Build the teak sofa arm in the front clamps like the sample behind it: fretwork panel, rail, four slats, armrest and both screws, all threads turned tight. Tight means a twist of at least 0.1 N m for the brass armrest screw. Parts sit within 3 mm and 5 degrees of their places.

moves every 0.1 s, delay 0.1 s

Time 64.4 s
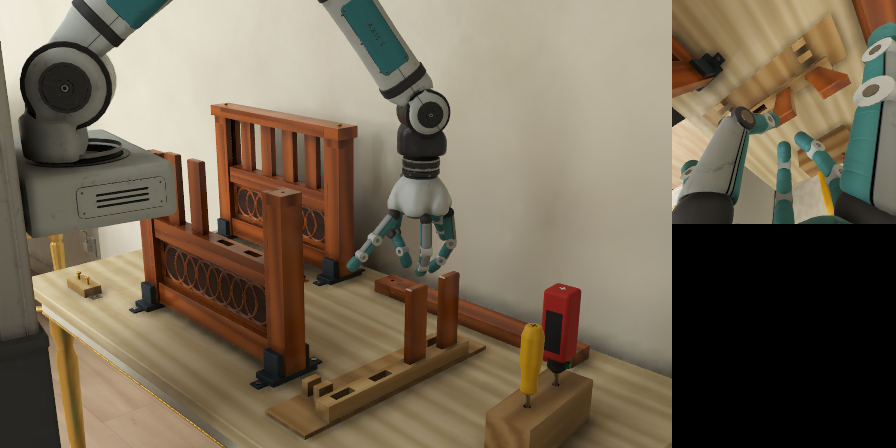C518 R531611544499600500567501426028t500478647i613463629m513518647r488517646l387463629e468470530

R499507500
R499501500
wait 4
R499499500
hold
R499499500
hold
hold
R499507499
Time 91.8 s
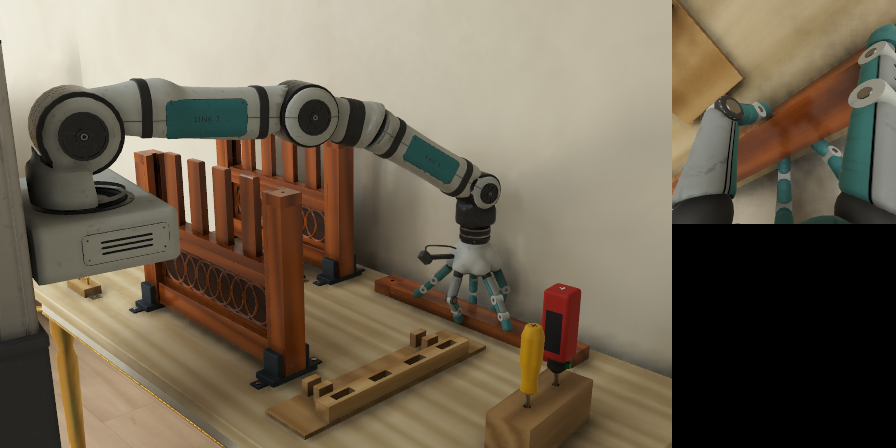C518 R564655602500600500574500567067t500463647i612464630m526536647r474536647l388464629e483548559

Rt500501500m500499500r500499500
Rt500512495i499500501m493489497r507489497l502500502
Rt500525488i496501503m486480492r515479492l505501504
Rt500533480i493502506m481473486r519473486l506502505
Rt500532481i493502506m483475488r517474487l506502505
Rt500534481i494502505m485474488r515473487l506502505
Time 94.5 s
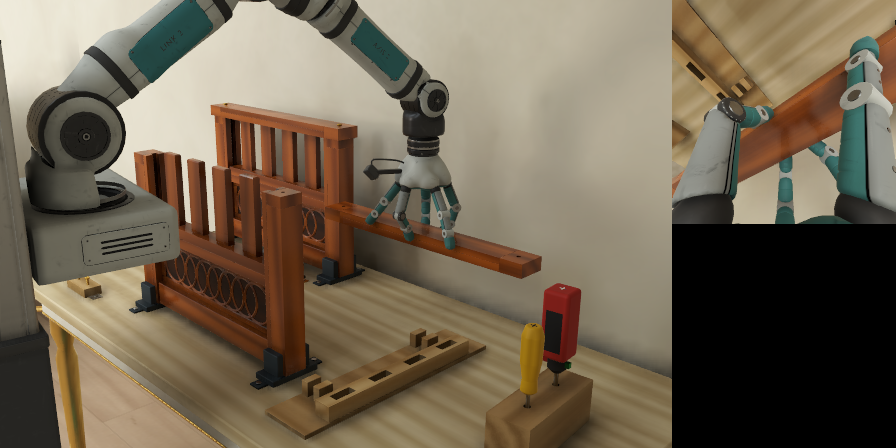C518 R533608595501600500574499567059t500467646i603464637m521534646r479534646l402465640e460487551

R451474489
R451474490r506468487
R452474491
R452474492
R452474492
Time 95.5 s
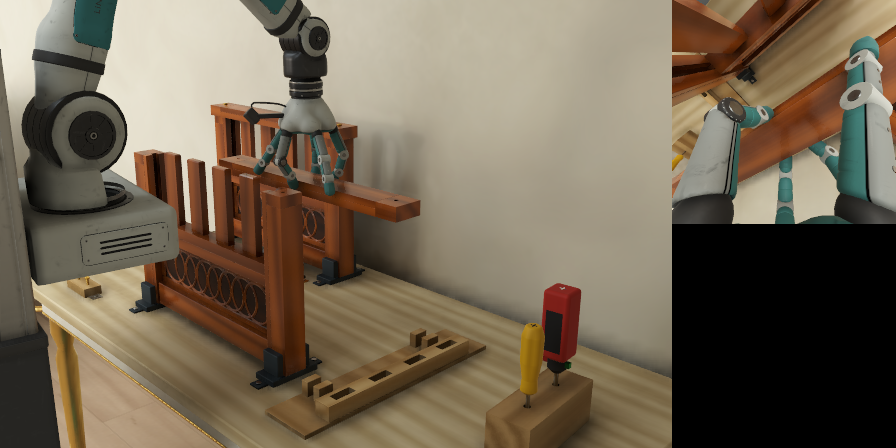C518 R479580587501600500574499567060t500467646i603464637m522534646r479534646l403465640e417460529

R454469499
R454468501m495472490r503468488
R454467502
R454469502
R454473502m496471490l506505504
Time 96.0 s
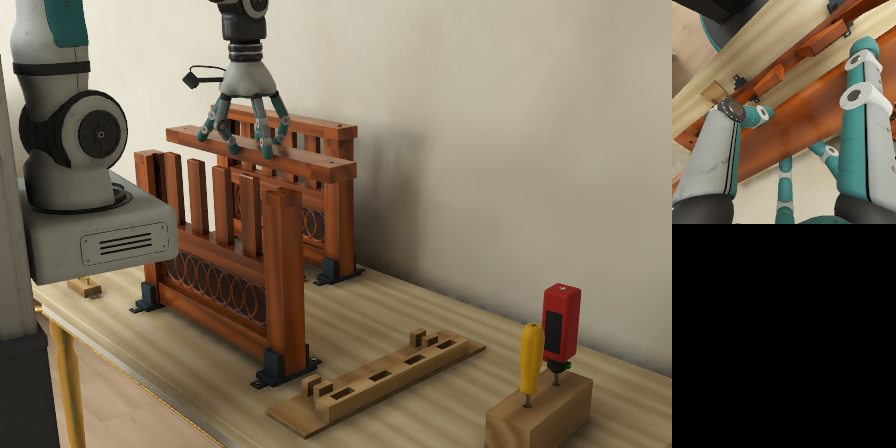C518 R453564587501600500574499567060t500467646i603464637m522534646r478534646l403465640e400459511

R459483503r502467487
R468498502
R481508502
R493512501
R499510500m497471490r501467487
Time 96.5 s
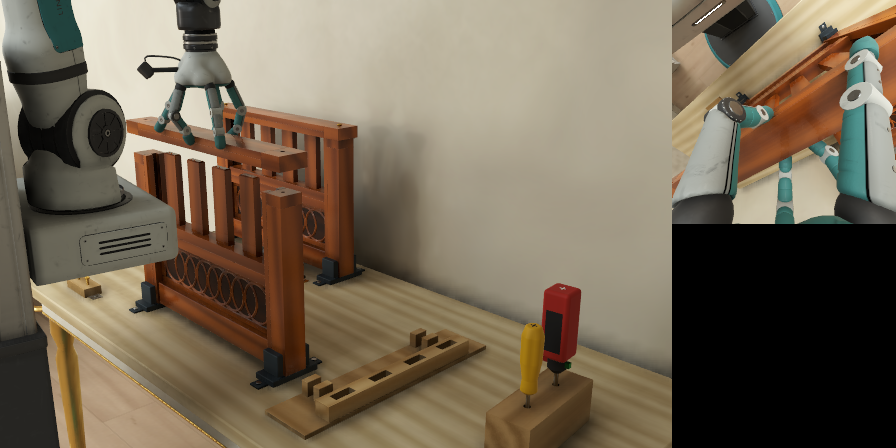C518 R439564588500600500574500567060t500467646i603464637m522534646r478534646l404465641e398459505

hold
hold
hold
Rm498471490
R501498500
R501499499
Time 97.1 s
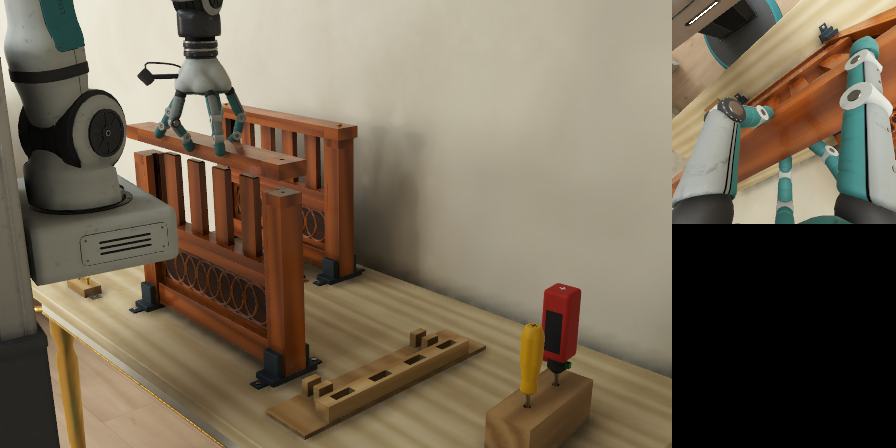C518 R439565588500600500574500567060t500467646i603464637m522534646r478534646l404465641e399459505

R501500499m499472490r500466487
hold
hold
hold
R500502499
R499507499
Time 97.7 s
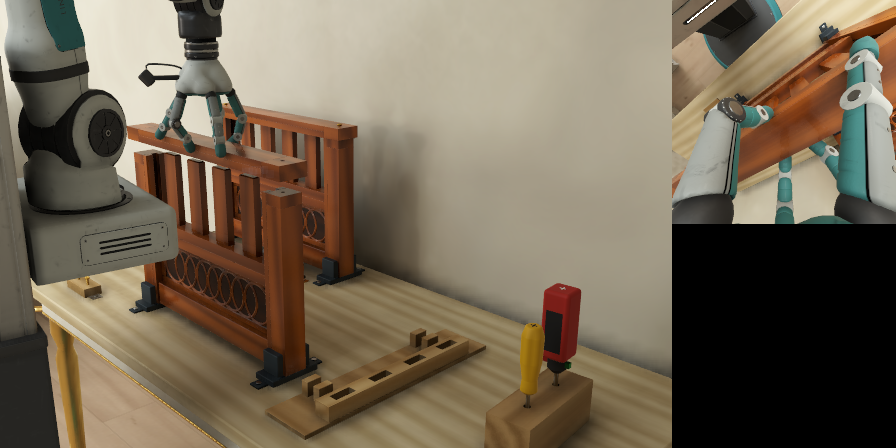C518 R439566588500600500574500567060t500467646i603464637m522534646r478534646l404465641e399459506

R500510499m500472490r499466487
R500509499
R500508498
R500507498
R500504499
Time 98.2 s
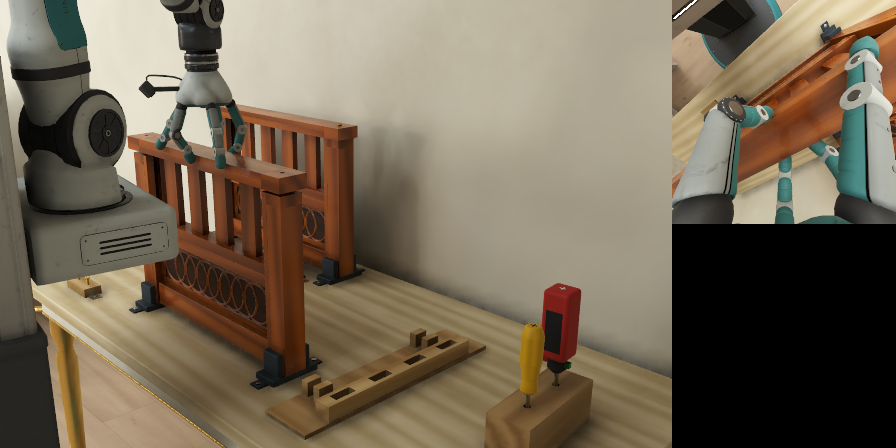C518 R439572588500600500574500567060t500467646i603464637m522534646r478534646l404465641e400459509

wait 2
Rt500526487i498502502m498478493r501474491l504504503
R501499499t500509497i499501501m499493499r502492499l501501501
Rt500499500i500501500m501500500r499500500l500501500
Ri500501500m501501500r499501500l500501500
hold
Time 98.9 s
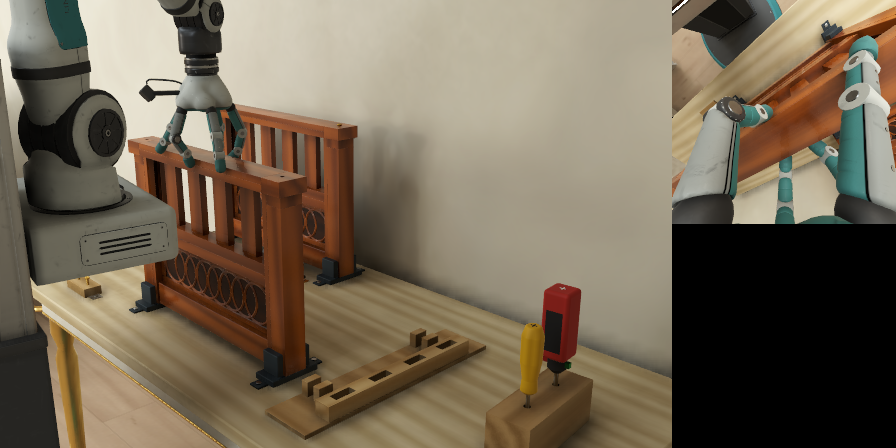C518 R439573588500600500574500567064t500464646i602464638m522535646r478535647l403464640e400459509

Rt500500499i502500499m501500500r499500500
Rt500498500i501500500m503501500r497501500
R500499499t500490500i504500497m506504500r494504500l496501498
R500496499t500488500i509500493m508505500r492505500l490501494
R501491499t500491500l488501493
R501484499i508499493m502501500r498501500l488499492
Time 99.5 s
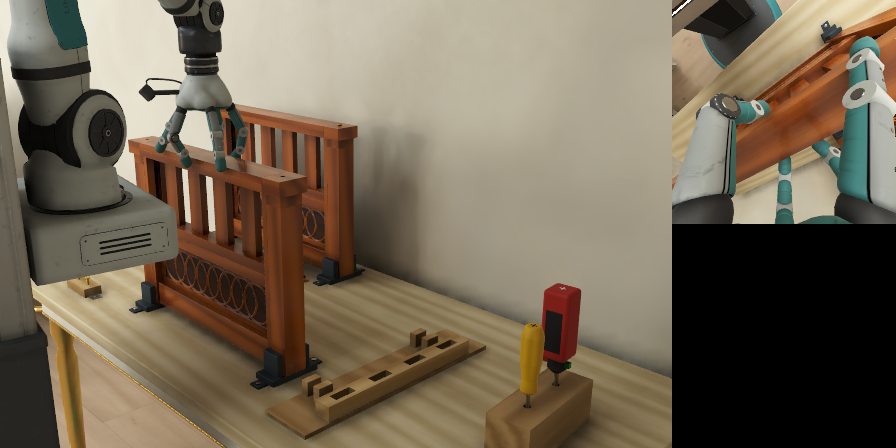C518 R439572588500600500574500567079t500454646i606464635m528540646r471540647l398465637e400459508

R500481498m499499500r501499500l492498494
R500487498m498498500r502498500
Rm498498500r502498500
Ri501500499
Rl499500499
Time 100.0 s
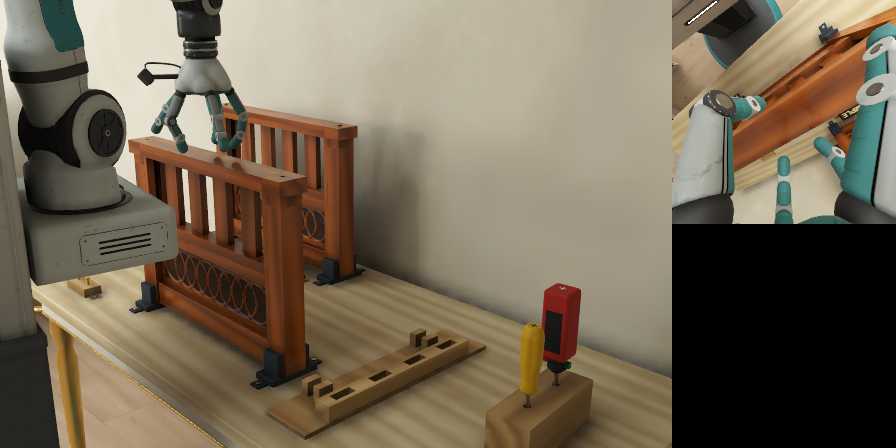C518 R439566588500600500574500567080t500453646i612463629m528539646r472539647l388463630e399459505

hold
hold
Rt500498501i499500501m501501501r499501501l501500501
Rt500488504i493502507m507510503r493510503l507502506
Rt500473504i483506513m516522503r484522503l517506513
Rt500466501i476508516m522530500r479530500l524508515
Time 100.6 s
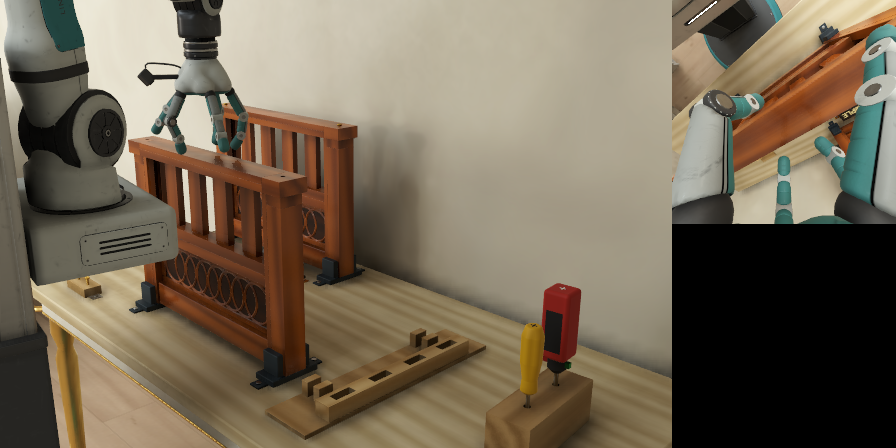C518 R439566588500600500574500567101t500441650i607465634m534547649r466547650l393465634e399459505

Rt500471497i478507512m519526497r481526497l521507512
Rt500481496
Rt500490497i494502503
hold
Rt500499500
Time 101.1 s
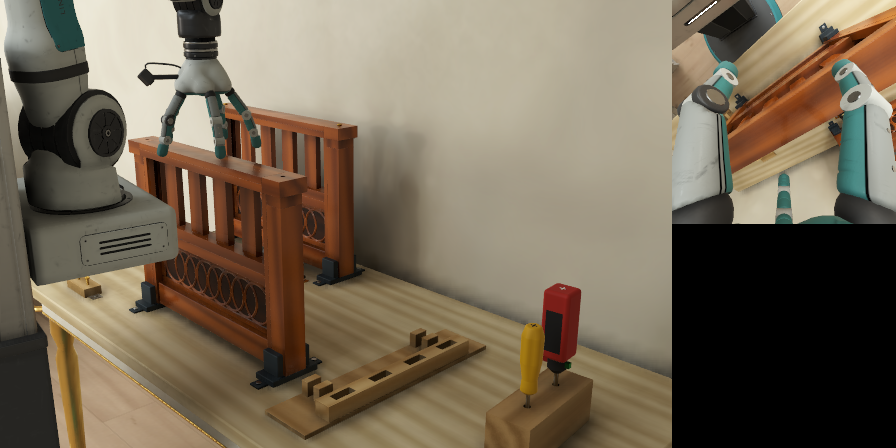C518 R439566588500600500574500567158t500410647i586472646m553572647r447573647l414472646e399459505

R500498499e501496502
R500495499e501493502
R501491499e501490501
R501486499e500486501
R501480499e500481500
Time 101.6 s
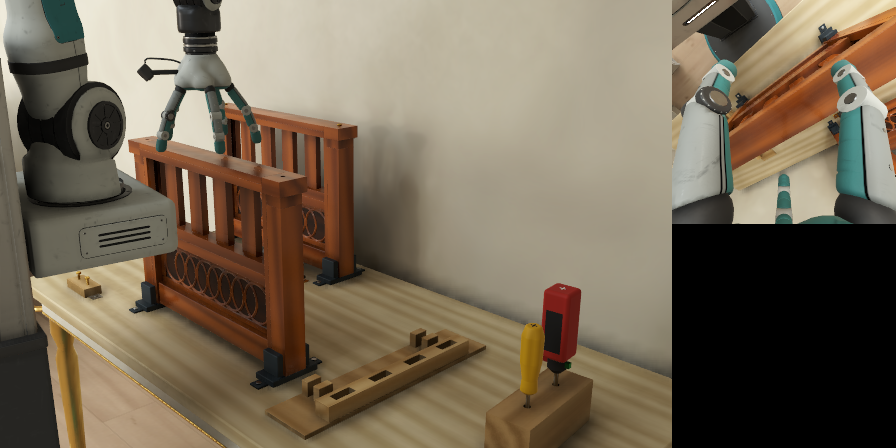C518 R439562588500600500574500567158t500410647i586472647m553573647r447573647l414472646e399455506

R500476499e500479499
R500472499e499479498
R500475499e500479499
R501479499e500479501
R501480499e501479501
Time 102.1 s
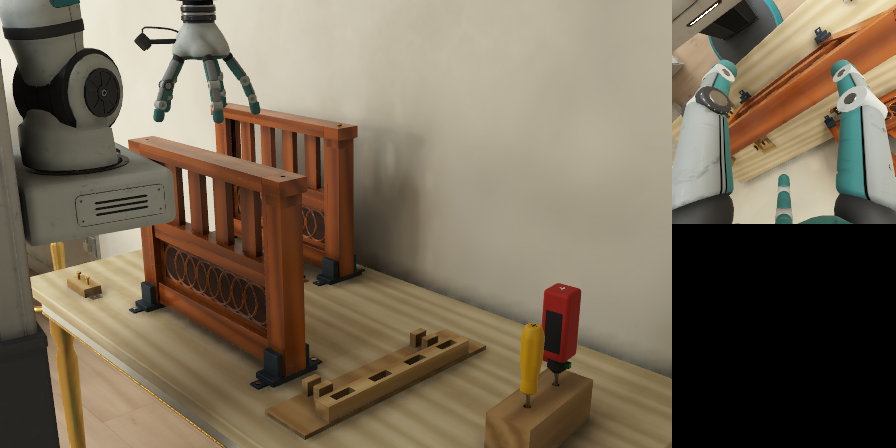C518 R439548588500600500574500567158t500410647i586472647m553573647r447573647l414472646e398443505

R501479499e500479500
R500479498e500479500
R500479498e500479500
R500478499e500479500
R501478499e500479500
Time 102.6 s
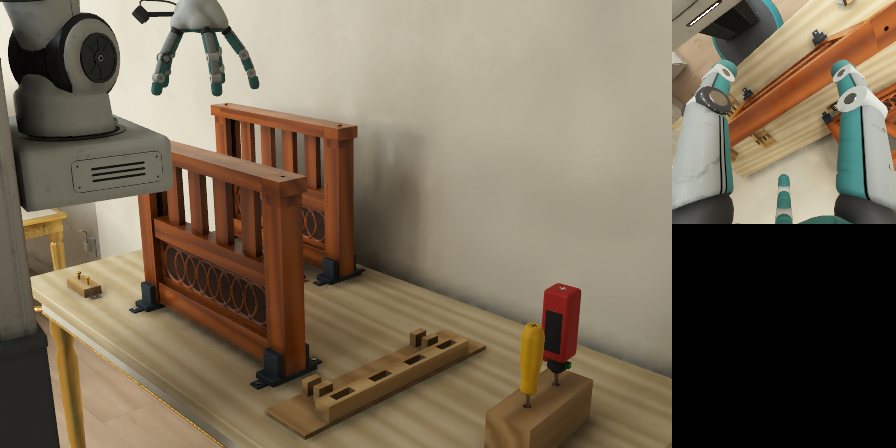C518 R439537588500600500574500567158t500410647i586472647m553573647r447573647l414472646e398431505

R501479499e500479501
R501480498e500479501
R500479498e500479500
R500479499e500479500
R501479499e500479501
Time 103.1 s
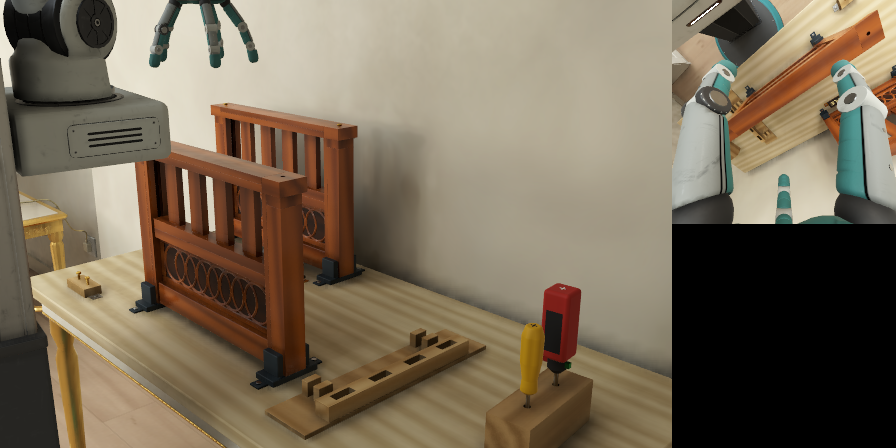C518 R439525588500600500574500567158t500410647i586472647m553573647r447573647l414472646e398420505

R501479499e500479501
R501480499e500479501
R500483498e501479502
R500489498e501483502
R501494499
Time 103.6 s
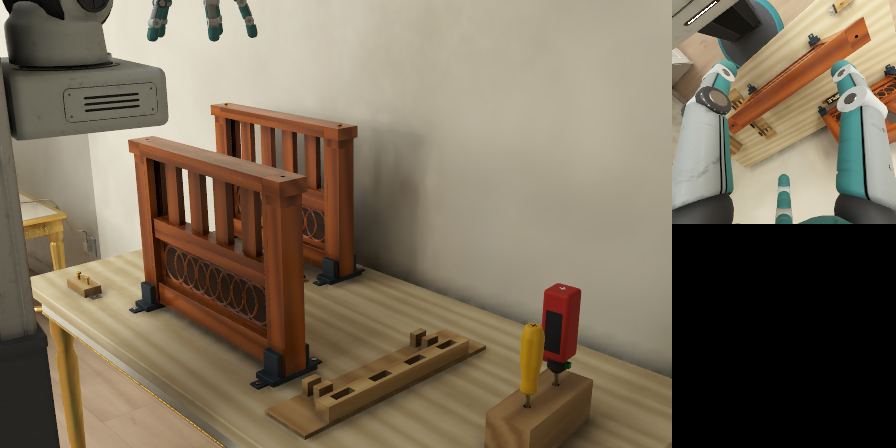C518 R439516588500600500574500567158t500410647i586472647m553573647r447573647l414472646e399409506

R501498499
hold
hold
R494499503t500501500i499500500m500499500r500499500l502500500
R486502509t500504500i496501500m497496500r503497500l505501500
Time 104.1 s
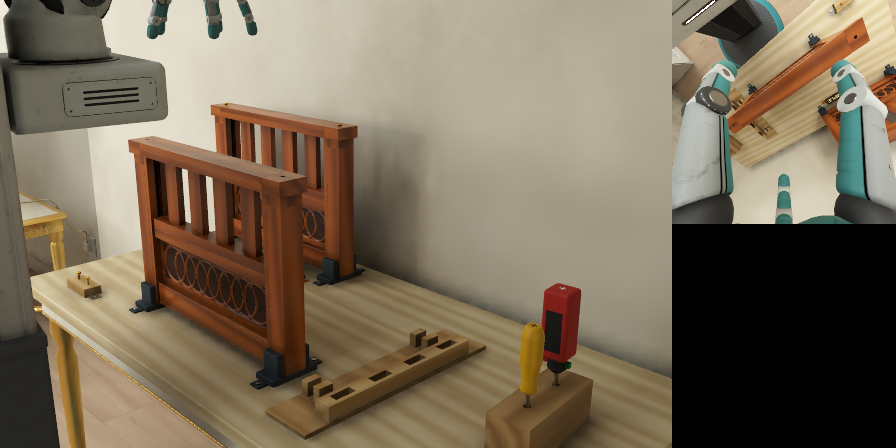C518 R438516589500600500574500567158t500410647i585472647m553573647r447573647l414472646e399409506

R480509514t500508500i493502500m495494500r505494500l508502500
R476515517t500510500i491503500m494492500r506492500l509503500
R474517517500498500500t500510500i490503500m494492500r506491500l510504500
R474518517500497501500t500508500i490503500m494491500r506491500l510504500
R474518517500497501500t500506500i490503500m494491500r506491500l511504500
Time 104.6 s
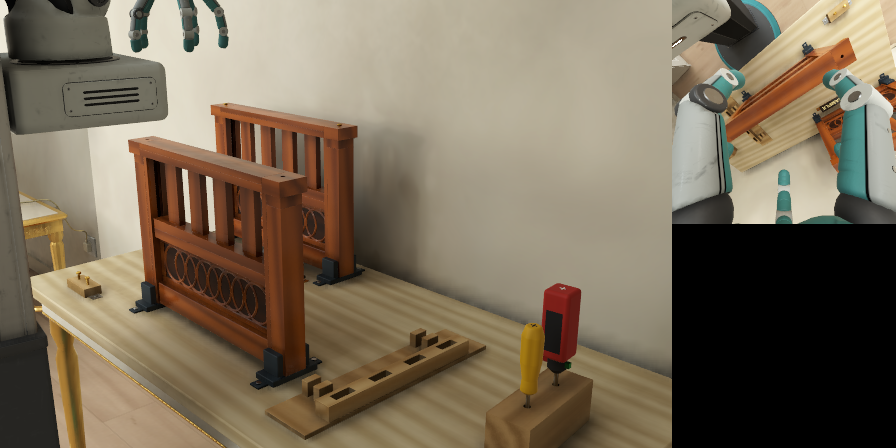C518 R424524598500600499572500569136t500423647i573476647m545562647r455561647l428477647e404408514

R475518517501497500500t500505500i491503500m493491500r506491500l511503500
R475518517501496500500t500505500i490503500m493491500r506491500l511503500
R474519517501497501500t500507500i491503500m493491500r506491500l511503500
R474519517501498501500t500508500i490503500m493491500r507491500l511504500
R475519517500497501500t500508500i490504500m493490500r507491500l511504500
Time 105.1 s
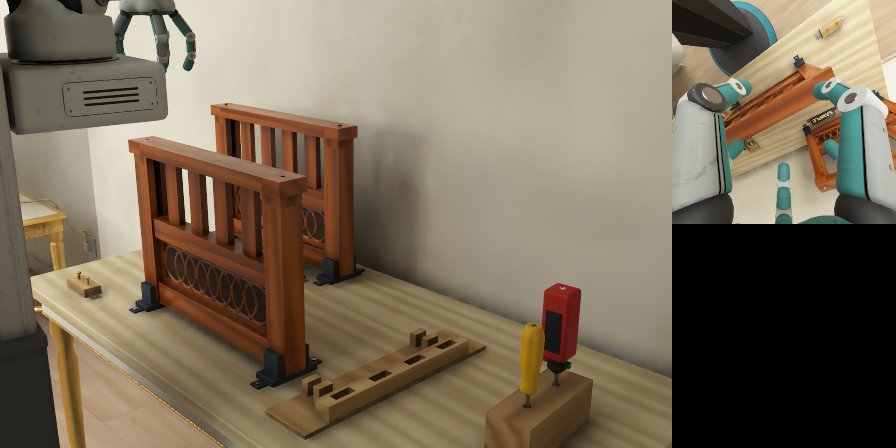C518 R409535608500600500568500573109t500433647i559481647m535548647r464549647l444481647e405408529

R475519517500497501500t500508500i490504500m493490500r507491500l511504500
R475519517501498500500t500509500i490504500m493490500r507491500l511504500
R475518517501498500500t500509500i489503500m493490500r507491500l511504500
R475518516501498501500t500509500i488503500m493490500r507490500l511504500
R475519517501498501500t500509500i488504500m493490500r507490500l512504500
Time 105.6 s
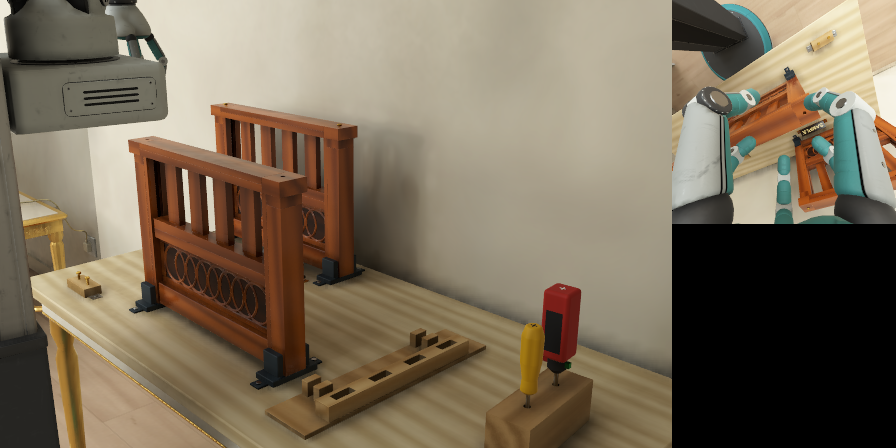C518 R395546618500600500565500576078t500446647i544486647m525534647r474536647l459487647e402412545

R475520516500497500500t500510500i488504500m493490500r507490500l512503500
R476521516500497500500t500511500i488504500m493490500r507490500l512503500
R476522516501498501500t500512499i488504499m493490499r508490499l512503499
R477523515501498501500t500512499i488504499m493491499r508490499l511504499
R478524514500497500500t500512500i494502500m496495500r504495500l505502500
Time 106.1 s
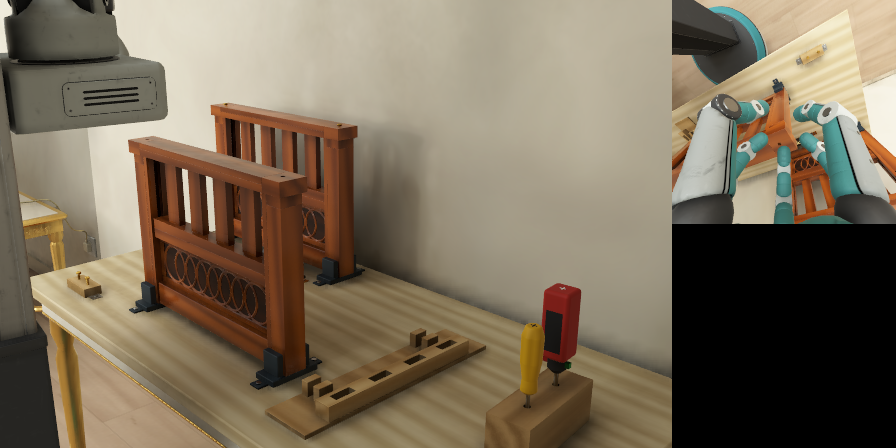C518 R381558628500600500561500579044t500462647i527491647m515521647r485522647l476492646e395420561

R479526514500497500500t500511500i495502500m497496500r503496500l504502500
R481527513501498501500t500511500i495502500m499498500
R482528512501498501500t500502499i497501499m498498499r502497499l502501499
R483529511501497500500t500504498i492503497m496494497r505493497l507502497
R484530510t500502500i499500500m500499500r500499500l501500500
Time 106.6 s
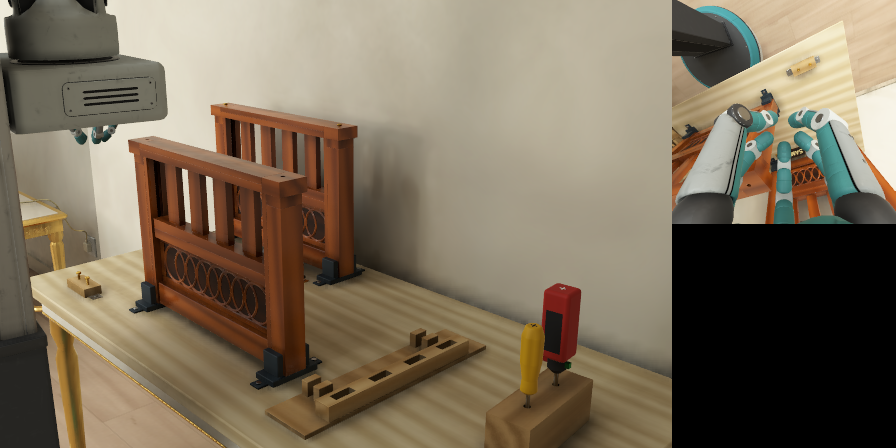C518 R370574635500600500557500582028t500473646i520494646m511516646r488516646l480494646e388431575

R485531509500498501500t500504501m501501501
R487532508500499501500t500503501
R488533508t500501500i499500500m499500500r500500499l501500500
R490534506t500502500i501500500m500501500r500501500l499500501
R491534505
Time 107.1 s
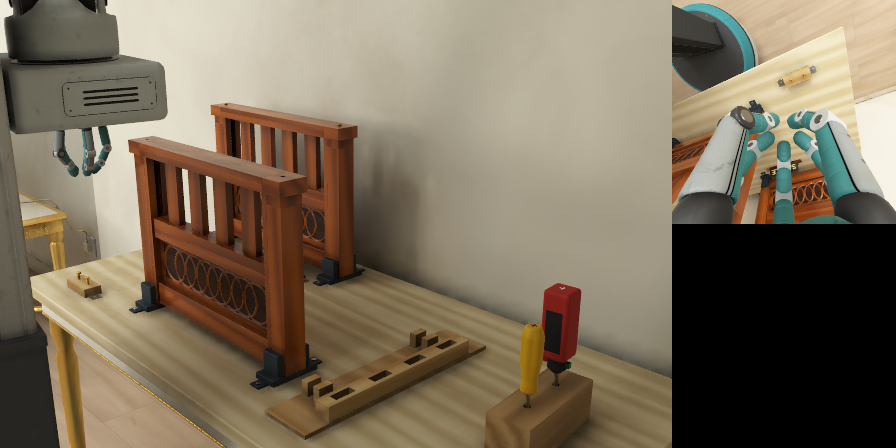C518 R363593641500600499556501583025t500478647i519494647m511516646r488516646l481494646e381446586

R492534505i501500500m501501500
R493535504
R495536502
R497536501
R498536501
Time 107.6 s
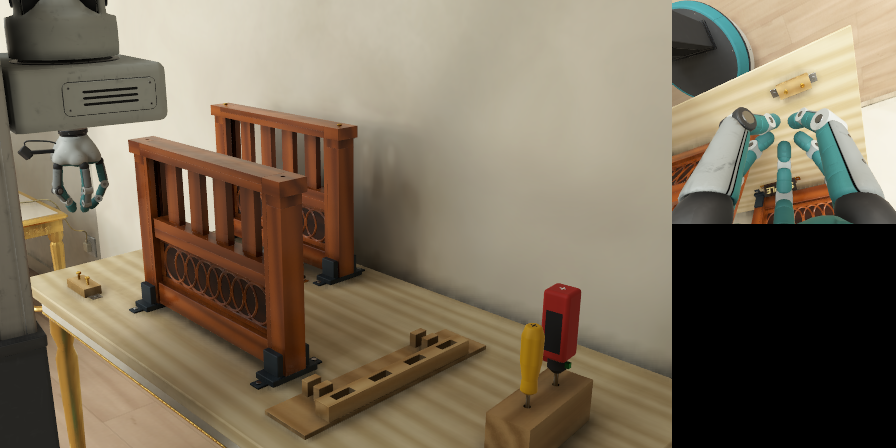C518 R359613643500600499556501583026t500479647i520494647m512517646r488517646l480494647e377462594

R499536500
R500536500
R500536499
R500535499
R500533499
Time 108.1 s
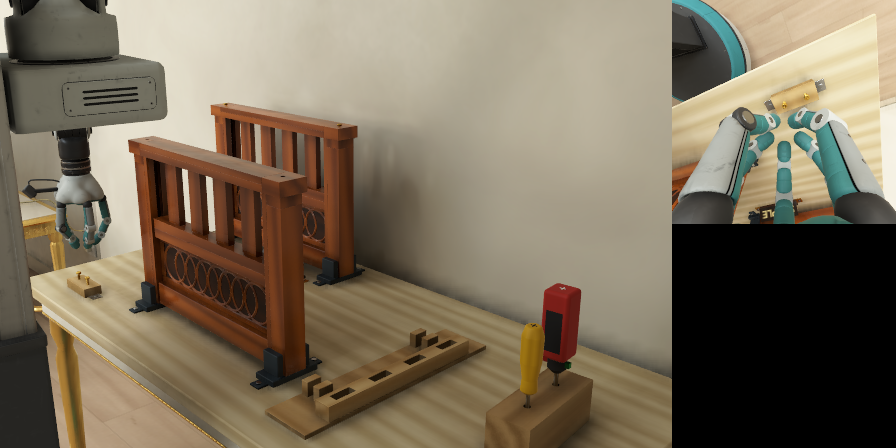C518 R359634643500600499556501583026t500479647i520494647m512517646r488517646l480494647e375480599

R501526499
R501517499
R500507499
R500501499
hold
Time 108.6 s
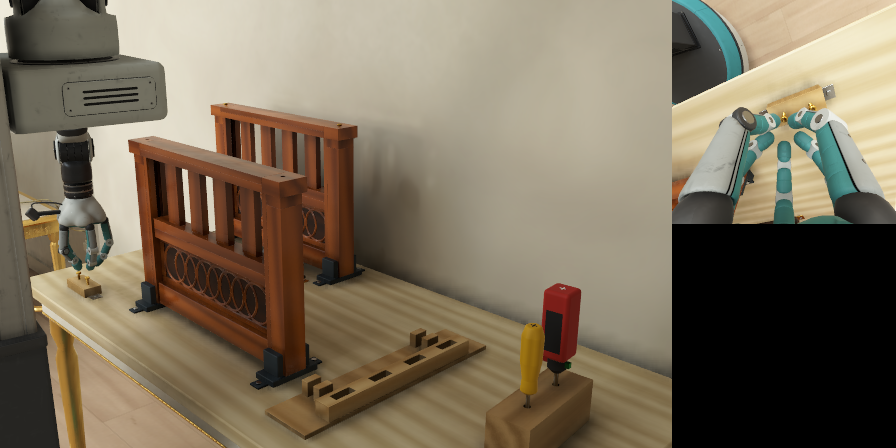C518 R359642643500600500556501583026t500479647i520494647m512517646r488517646l480494647e375488600

hold
R500506499t500501500i499500500m499499500r500499500l501500500
R500512499501499500500
R499514500
R499513500
R500512499
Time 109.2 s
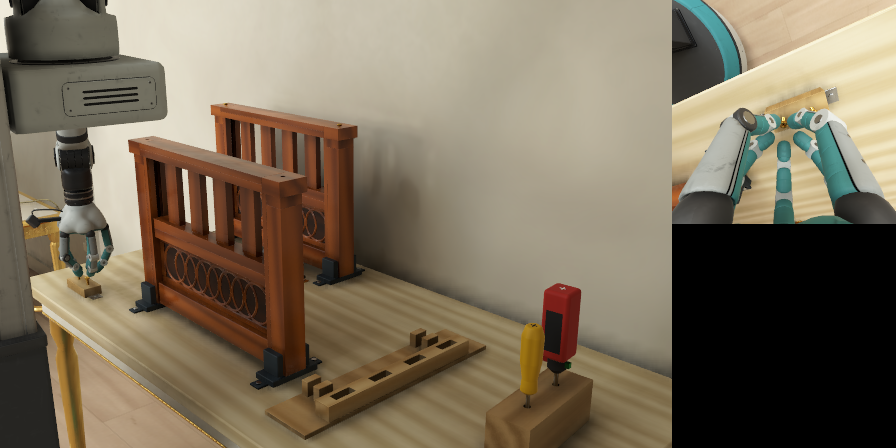C518 R359648643500600500555500583024t500480647i519494647m512516646r488516646l481494647e374494601

R501509499
R500504500
R500501499
hold
Rt500502500i499501500m499499500r501499500l502501500
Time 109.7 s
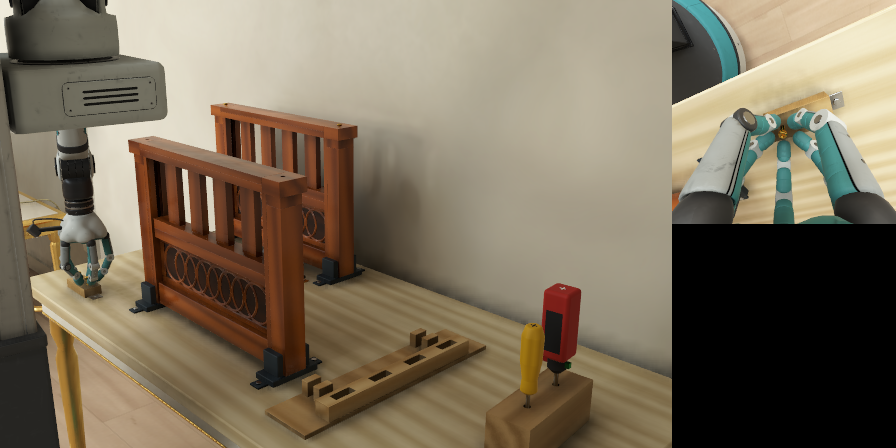C518 R359651643500600500555500583024t500480647i519494647m511516646r488516646l481494647e374497601

Rt500505500i495502500m498496500r503497500l505502500
Rt500505500l505502500
Rt500505500i495501500m497496500r503496500l506502500
Rt500505500i495501500m497496500r502496500l506502499
Rt500505500i495501500m497496500r502496500l506502499
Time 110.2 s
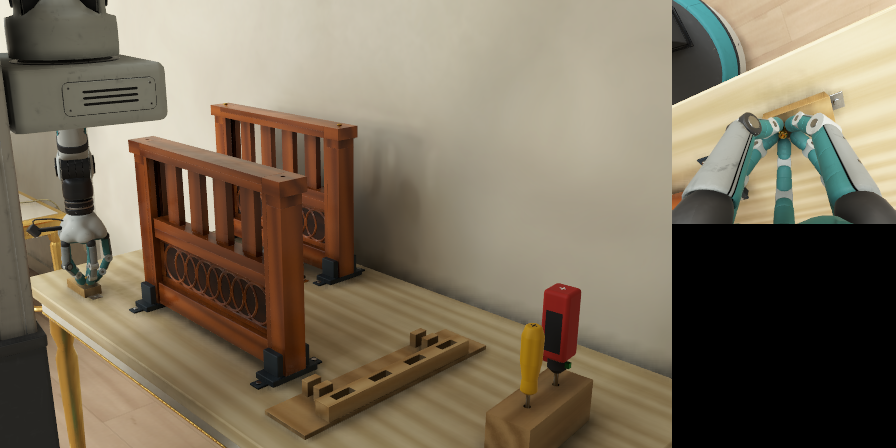C518 R359651643500600500555500583013t500486647i514495647m509512647r491512647l487496647e374497601

Rt500505500i495502500m497496500r503496500l506502500
Rt500506500i494502500m497496500r503496500l505501500
Rt500501499i499501499m500500499r503496500l501500499
Rt500503498i495502497m497496497r502497498l505501497
Rt500506496i491503494m494492494r505493494l510503494
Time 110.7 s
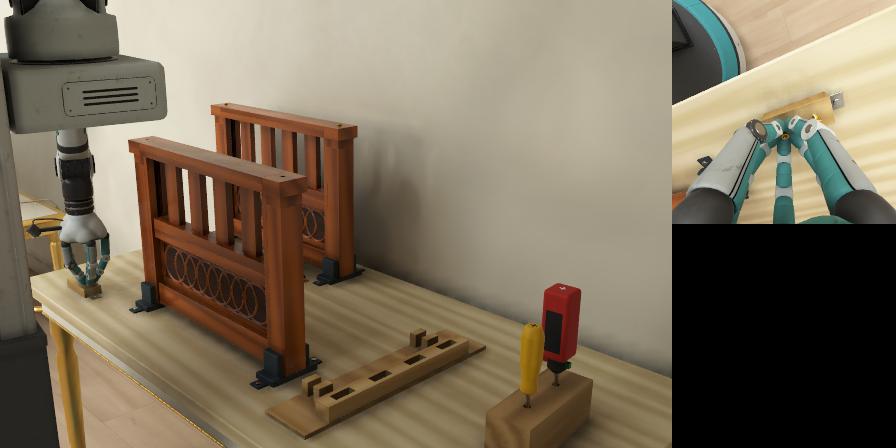C518 R359651643500600500555500583008t500489647i512496648m508511647r493510648l489497648e374497601

Rt500510494i486504492m491488492r507490491l514505492
Rt500509495i487504492r507490492l513505492
Rt500506496i491503495m495493495r505494496l510503494
hold
Rl511502493
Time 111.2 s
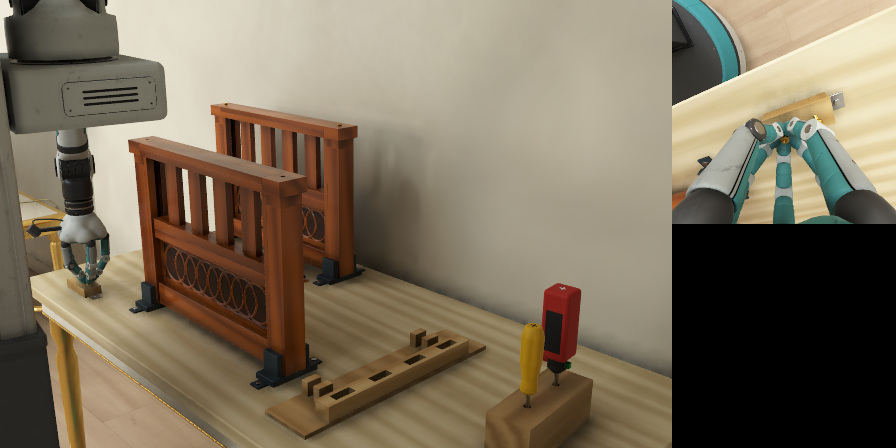C518 R359651643500600500555500583001t500492646i508497646m505507645r495507645l493498646e374497601

Rt500506496i491503494m495493495
R501497499t500507496r505493495
R501488499i491504494m494492495l512502493
R500478499
R500469500i491504494
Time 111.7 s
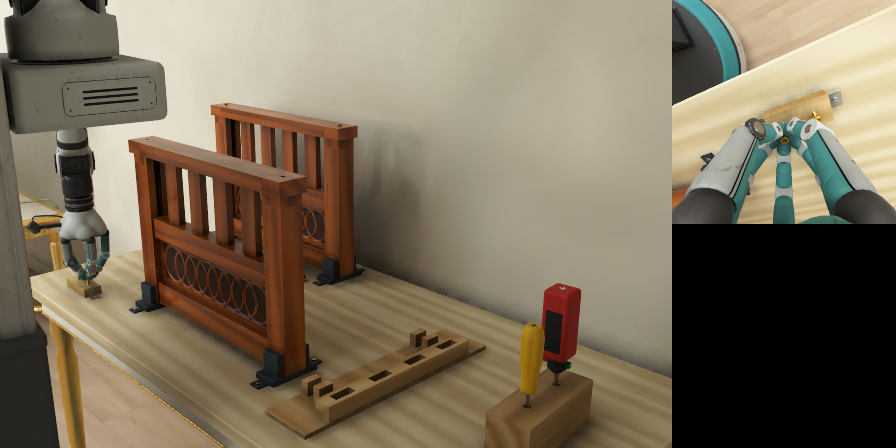C518 R359646643500600501555500583001t500492645i508497645m505507646r495507645l493498646e374492601

R500464499
R501456499500501499500
R502449498m494492494l513501492
R503445498499501500500
R506445497499502500500
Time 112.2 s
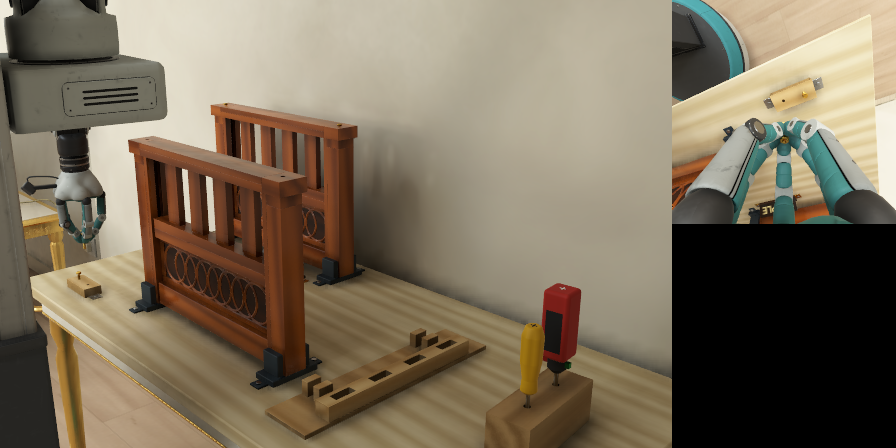C518 R359622643500600501557499582001t500492646i507497645m505507646r495507645l493498646e376469597

R508445497500502500500
R510446496500502500500m494493494r504493495
R513447495l513500492
R516448493499501500500
R520449492
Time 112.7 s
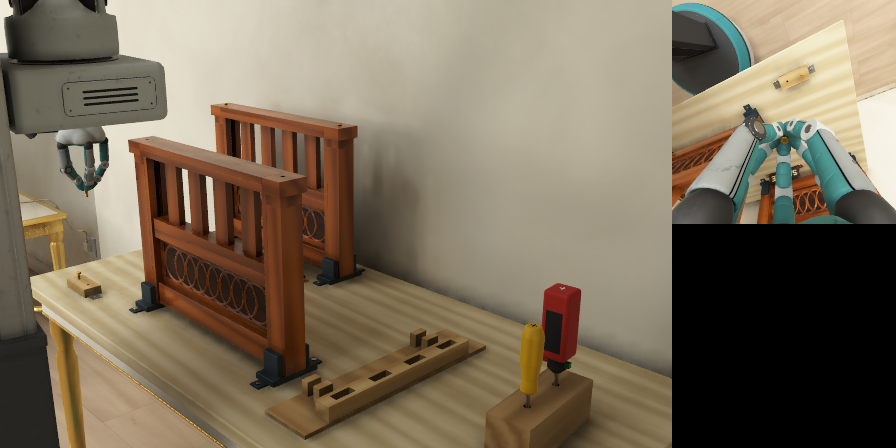C518 R366592641500600501559500581000t500492646i507497645m505507645r495506645l493498646e383444586

R524451491499502499500m494493495
R528454490l514500492
R532458488500501500500
R536462487500501500500
R539464486499502500500l512504493
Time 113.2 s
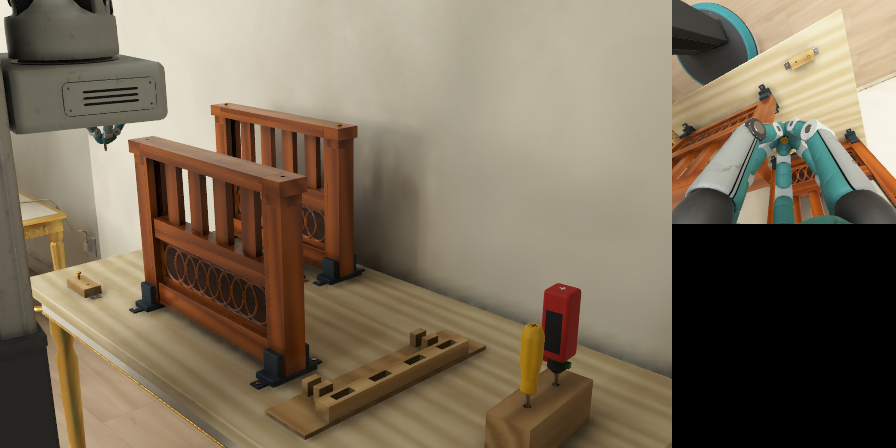C518 R382568635500600501561499579001t500492646i507497645m505507645r495506645l492498646e394426571

R541468485
R541474485500502499500
R533488488500502499500l512503492
R523503491l513503492
R512512496
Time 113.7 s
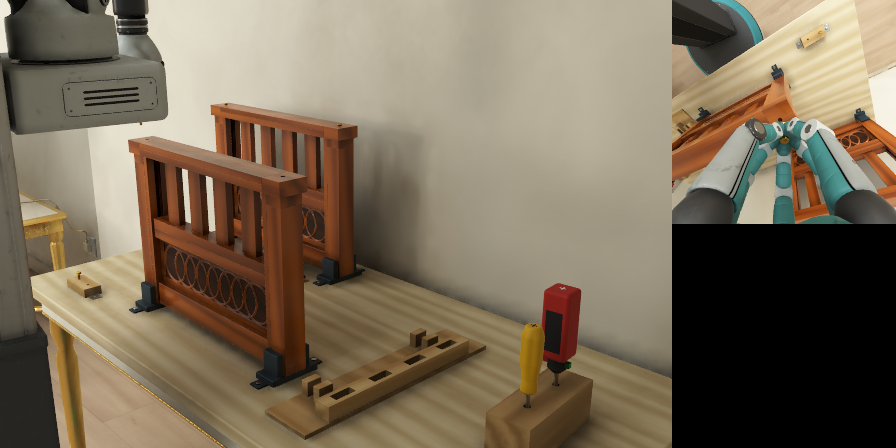C518 R401559629500600500563500577001t500492646i507497645m505507645r495507645l492499646e403419561

R504513498
R501508498
R500502498
hold
hold
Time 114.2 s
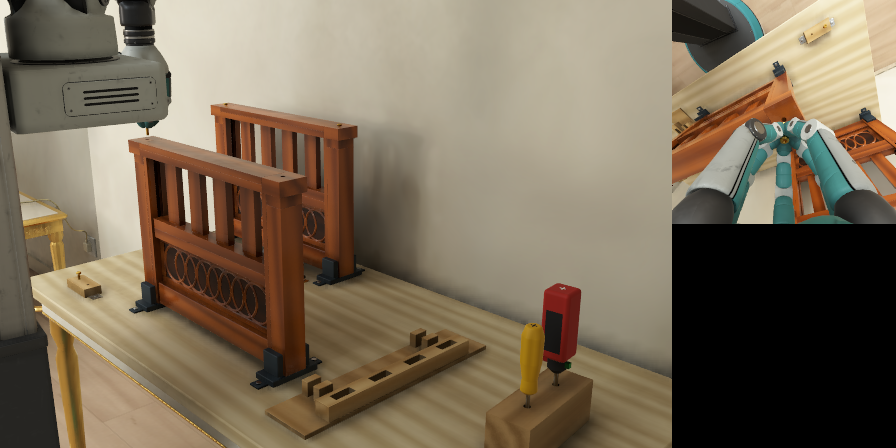C518 R402562629500600500563500577001t500492646i507497645m505507645r495507645l493499646e404421564

hold
R500503499t500508496r504494496
R500507499
R500508499
R500507499
R500507498t500508495i492504495l514502491
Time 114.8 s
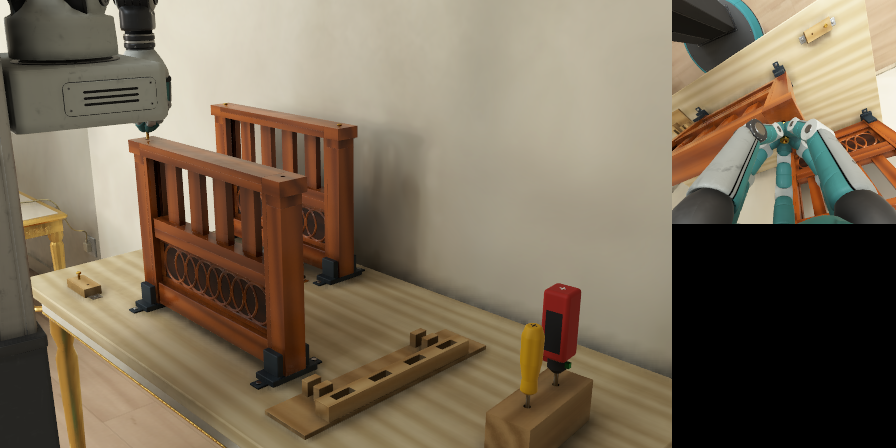C518 R402566629500600500563500577001t500493646i507497645m505507646r495507645l492499646e403422566

R500507498
hold
R500501499
Rm494491494l513504492
hold
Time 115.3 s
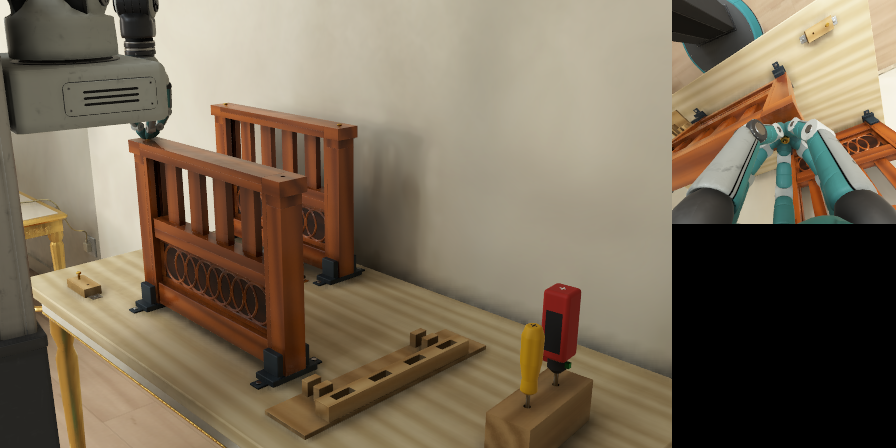C518 R402568629500600500563500577000t500493645i508498645m505508646r495507645l493498646e403423568

Rt500506497i493502496m495493496r503495497l510503494
Rt500502499i498501499m498498499r501498499l503501498
Rt500499500i501500500m500500499r499500500l500499500
Rm500501500l500499500
Rt500499499m500501499r499501499l500499499
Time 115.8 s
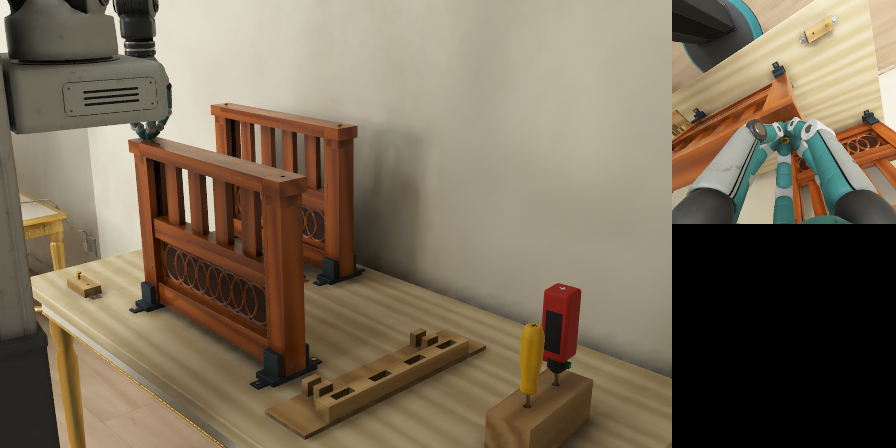C518 R402568629500600500563500577003t500492646i509497646m506508646r494508646l492498646e403423568

Ri501500499m501501499l500499499
Rt500498499i503499499m502503499r498503499l498499499
Rt500494500i507498500m503505500r497505500l494498499
Ri506498501m503504501r498505501l494497500
Rt500495501r499503502
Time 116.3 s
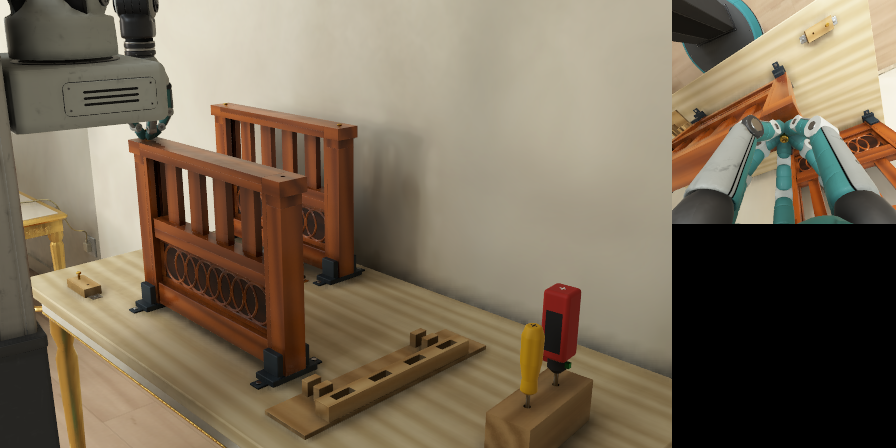C518 R402568629500600500563500577011t500487646i513496645m508512645r492511645l488497646e403423568

Rm501501501
hold
Rr499500500
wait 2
R500489499t500496500i504498500m503503500r497503500l497499500
R498480500l496499500
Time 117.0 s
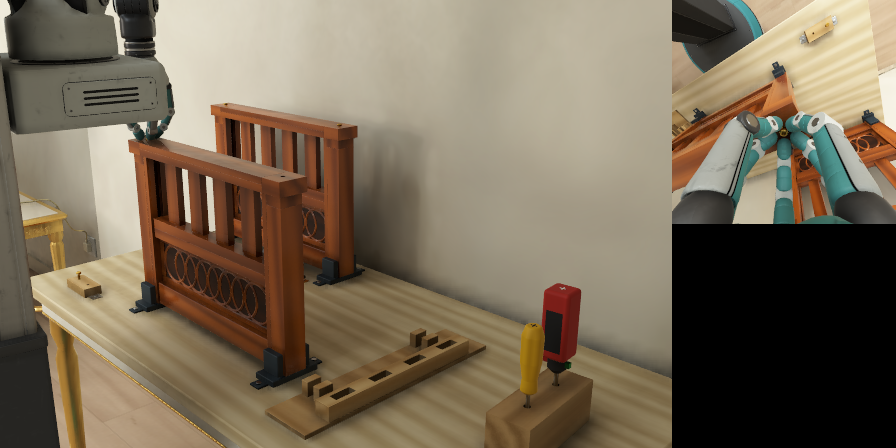C518 R402567629500600500563500577018t500483647i516495646m509514646r490514646l484495646e403423567

R484482505t500496500m503503500r498503500
R469490512500499500500
R461504517
R458515518500498500500
R458521518
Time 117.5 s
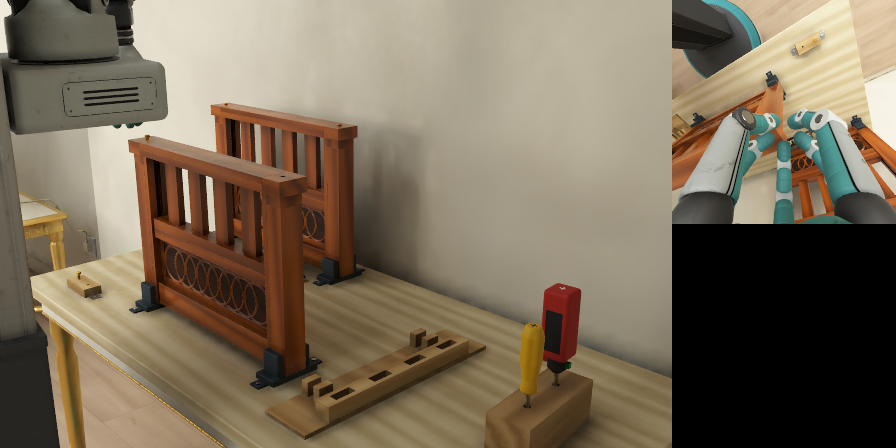C518 R386565636501600500562500579025t500479647i520494646m512517646r488517646l480494646e396425570

R460524517500499501500
R462527516500499501500
R464531515501498501500
R468535513
R472539511501499500500
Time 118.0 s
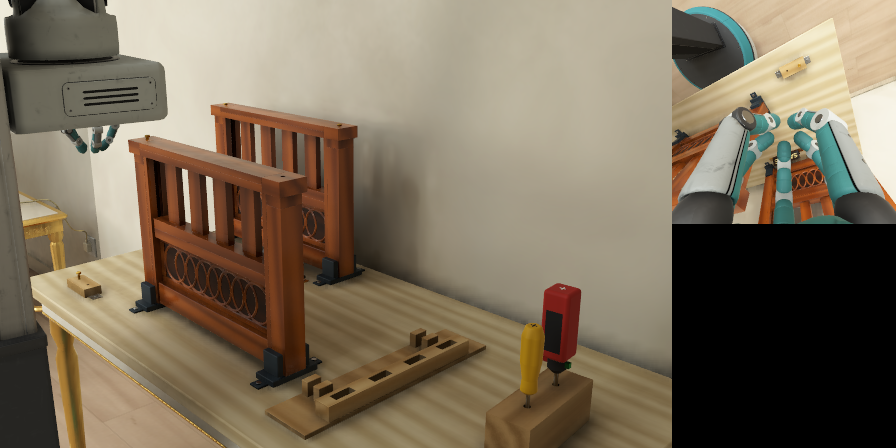C518 R365582645500600500560500580026t500479647i520494646m512517646r488517646l480494646e384440583

R476542510
R480544509501499501500
R484546506501498501500
R487548505
R490549504500499500500
